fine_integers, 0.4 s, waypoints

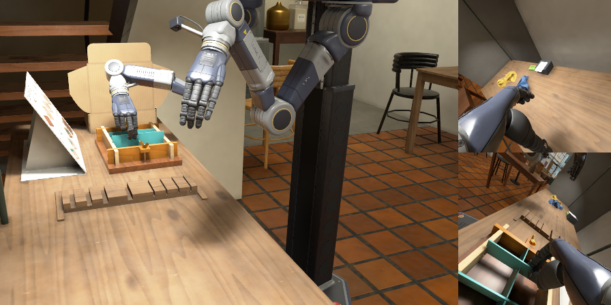R 434 -364 850, -1 8 -100, 24 97 8, 0, tips 15 39 124, 24 52 126, 6 52 125, -10 40 58, -21 38 54. L 553 197 1071, 9 -12 -99, -74 -67 2, 96, tips 15 12 123, 21 -106 124, 4 -106 125, -13 -107 122, -28 -104 102. Base. Camera 1083 1002 1328, -58 -74 -34, -79 61 3
43429,-36408,85032,-3808,-30951,-1287,0,1494,3948,12386,2402,5227,12601,627,5230,12514,-967,4026,5848,-2072,3810,5384,55273,19682,107117,27983,-12305,2062,9600,1509,1204,12307,2108,-10570,12422,399,-10624,12529,-1252,-10688,12155,-2813,-10440,10220,0,0,0

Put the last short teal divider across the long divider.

43462,-36380,84201,-3806,-30952,-1272,0,1682,5659,11690,2172,4373,12278,521,4380,12101,-985,4044,5855,-2019,3796,5398,55261,19682,107122,27978,-12302,2077,9600,1509,1204,12307,2108,-10570,12422,399,-10624,12529,-1252,-10688,12155,-2813,-10440,10220,-14,-8,-1
